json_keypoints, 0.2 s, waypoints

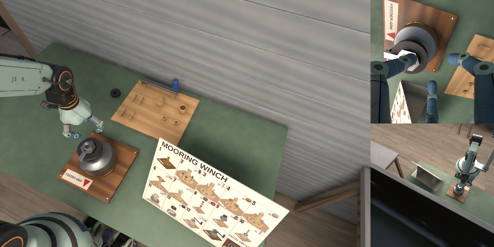R 357 65 205, 0 1 -100, 97 -25 -1, 57, tips 0 -37 147, 32 19 147, -32 19 147. Base. Camera 146 -375 867, 48 18 -86, 40 -92 4
{"arm": {"points": [357.2, 64.6, 325.0, 319.3, 74.9, 205.2, 394.3, 55.7, 204.8], "thumb": [0.0, -36.7, 146.9], "index": [31.7, 18.6, 146.8], "middle": [-31.7, 18.6, 146.7]}, "base": [0.0, 0.0, 0.000]}

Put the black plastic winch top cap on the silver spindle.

{"arm": {"points": [401.5, 83.8, 313.9, 363.3, 83.9, 193.7, 440.8, 85.5, 194.1], "thumb": [0.0, -36.3, 146.9], "index": [32.2, 18.4, 146.8], "middle": [-31.9, 18.7, 146.7]}, "base": [0.0, -0.1, 0.000]}
